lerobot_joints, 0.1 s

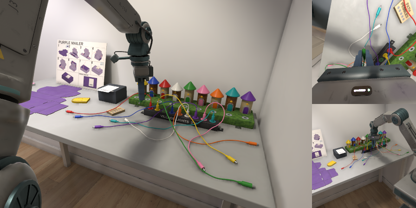R joints -23 34 -33 91 19 59 52, 607 -11 994, 2 -4 -100, 92 39 1, 10. Torso joints 510. Base. Camera -2 -196 1228, 90 19 -38, 22 -98 3
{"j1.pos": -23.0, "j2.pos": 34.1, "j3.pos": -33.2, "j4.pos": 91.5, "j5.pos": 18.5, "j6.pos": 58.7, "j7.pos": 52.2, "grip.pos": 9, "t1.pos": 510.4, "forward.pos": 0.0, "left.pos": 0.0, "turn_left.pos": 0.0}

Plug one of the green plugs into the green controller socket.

{"j1.pos": -26.3, "j2.pos": 37.3, "j3.pos": -36.7, "j4.pos": 88.7, "j5.pos": 10.0, "j6.pos": 50.2, "j7.pos": 50.8, "grip.pos": 0, "t1.pos": 510.3, "forward.pos": 0.0, "left.pos": 0.0, "turn_left.pos": 0.0}
